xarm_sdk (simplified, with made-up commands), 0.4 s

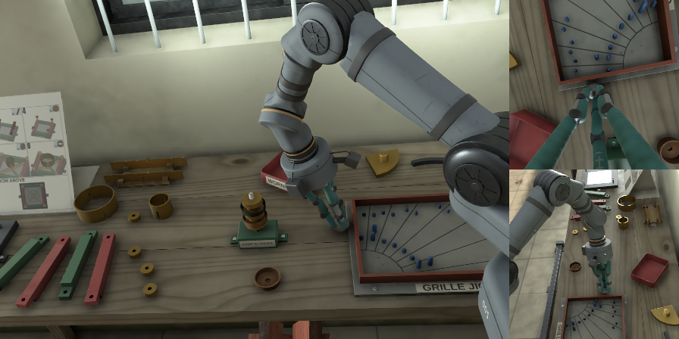R 330 -415 854, -31 -4 -95, -49 86 12, 17. Camera 349 396 1626, 14 -79 -60, -99 -7 -13
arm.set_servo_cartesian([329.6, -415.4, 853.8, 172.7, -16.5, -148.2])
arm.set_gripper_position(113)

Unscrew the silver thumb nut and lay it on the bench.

arm.set_servo_cartesian([340.2, -414.7, 871.2, 174.0, -19.6, -123.6])
arm.set_gripper_position(76)
